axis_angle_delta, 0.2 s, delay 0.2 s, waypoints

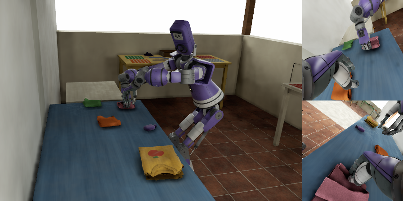R 552 -13 826, -1 -14 -99, 0 99 -14, 6, tips 15 36 124, 21 58 125, 4 58 125, -13 59 122. L 578 223 942, 0 0 -100, -53 85 0, 36, tips 14 -21 124, 21 -72 125, 4 -72 126, -13 -73 121. Base. Camera 946 1940 1560, -27 -91 -32, -96 27 5

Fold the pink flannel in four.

right position: 0.0 -0.6 -0.1; rotation: -0.39 -0.92 -0.05 0.3; gripper: 2.4; thumb: 0.0 -1.1 0.0; index: 0.0 0.6 0.0; middle: 0.0 0.6 0.0; ring: 0.0 0.6 0.0
left position: 0.0 0.0 0.0; rotation: -0.92 -0.39 0.03 0.3; gripper: 3.6; thumb: 0.0 0.0 0.0; index: 0.0 0.0 0.0; middle: 0.0 0.0 0.0; ring: 0.0 0.2 0.0
base: 0.1 0.0 0.0
